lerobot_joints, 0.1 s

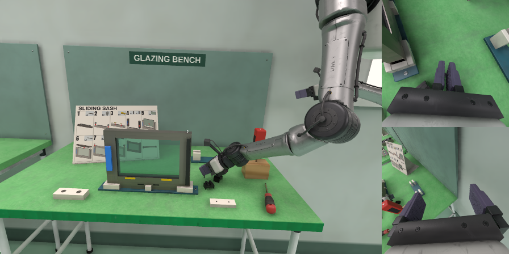R joints -20 31 -33 140 -18 -41 -148, 329 -116 366, 85 40 -34, 42 -91 0, 94. L joints -20 15 8 79 -35 -19 -116, 327 464 53, 68 40 -62, 50 -86 0, 8. Torso joints 682. Base. Camera -320 907 455, 84 -48 -26, -49 -87 4
{"right_j1.pos": -19.9, "right_j2.pos": 30.8, "right_j3.pos": -33.1, "right_j4.pos": 139.5, "right_j5.pos": -18.2, "right_j6.pos": -40.6, "right_j7.pos": -147.9, "right_grip.pos": 100, "left_j1.pos": -20.3, "left_j2.pos": 14.6, "left_j3.pos": 7.6, "left_j4.pos": 79.4, "left_j5.pos": -34.9, "left_j6.pos": -18.5, "left_j7.pos": -115.8, "left_grip.pos": 9, "t1.pos": 681.7, "forward.pos": 0.0, "left.pos": 0.0, "turn_left.pos": 0.0}

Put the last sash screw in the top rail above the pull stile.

{"right_j1.pos": -19.9, "right_j2.pos": 30.8, "right_j3.pos": -33.1, "right_j4.pos": 139.6, "right_j5.pos": -18.2, "right_j6.pos": -40.6, "right_j7.pos": -147.9, "right_grip.pos": 100, "left_j1.pos": -21.7, "left_j2.pos": 16.3, "left_j3.pos": 6.3, "left_j4.pos": 82.7, "left_j5.pos": -32.7, "left_j6.pos": -21.0, "left_j7.pos": -116.0, "left_grip.pos": 0, "t1.pos": 681.7, "forward.pos": 0.1, "left.pos": 0.0, "turn_left.pos": 0.0}
